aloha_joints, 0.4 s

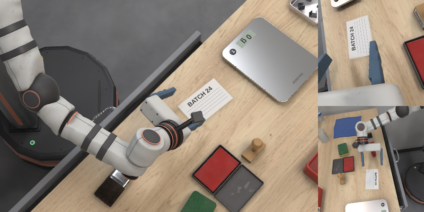R joints 20 48 47 -81 68 -87, 512 -387 963, 61 50 -61, 63 -77 0, 96. Torso joints 852. Camera 416 -849 2182, 0 38 -92, 100 -3 -1
[0.341, 0.846, 0.815, -1.410, 1.191, -1.516, 1.00, 0.852]

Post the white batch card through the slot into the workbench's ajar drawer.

[0.411, 0.755, 0.663, -1.464, 1.172, -1.632, 1.00, 0.852]
